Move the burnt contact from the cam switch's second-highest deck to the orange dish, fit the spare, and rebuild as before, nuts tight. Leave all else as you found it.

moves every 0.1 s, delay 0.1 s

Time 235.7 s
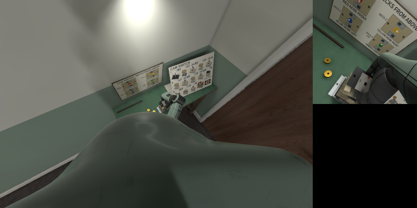C563 R521715361500600501452499587026t518525648i519588649m508554576r487552567e504660259

R502504496
R502504497
R502505498500501500500
R503505499
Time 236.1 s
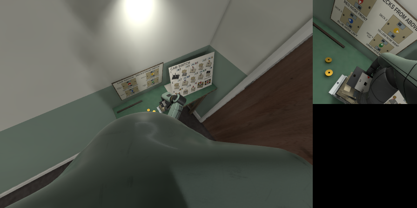C563 R522715361500600501451500587027t518525648i519588649m508554576r487552567e505660259

R503505499499501500500
R503505500
R502505501
R502505501500499500500
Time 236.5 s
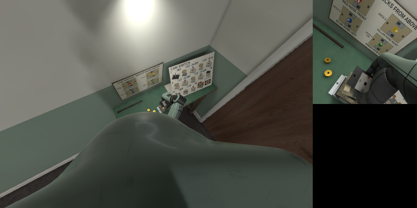C563 R522715361500600500452500588027t519525648i520587649m508554576r487552567e505660259

R501505500
R500505499
hold
R501506498
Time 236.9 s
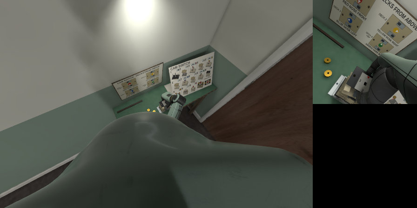C563 R522715362500600501451499587027t519525648i520588649m508554576r487552567e505660259

hold
hold
R501504498
R501502498
R501500499
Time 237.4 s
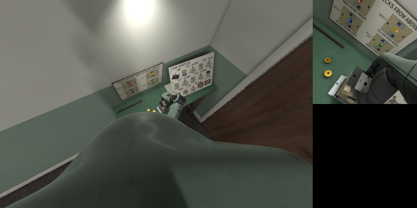C563 R522715361500600501451500587027t518525648i519588649m508554576r487552567e505660259

R501499499
R501498499
hold
hold
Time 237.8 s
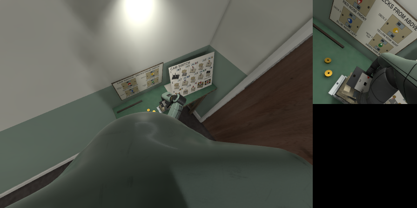C563 R522714361500600500451500587027t518525648i519587649m508554576r487552567e505660259

hold
hold
hold
R500500500
